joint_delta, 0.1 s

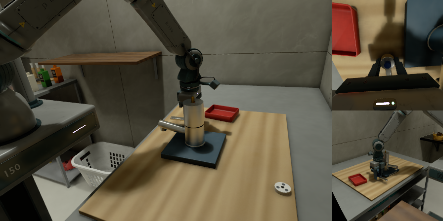R joints -43 51 5 95 -7 35 51, 432 403 38, -1 0 -100, 3 -100 0, 39. Torso joints 584. Base. Camera 681 -249 392, -43 81 -40, 90 43 -10

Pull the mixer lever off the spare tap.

R499505499499500496500461 B500500500
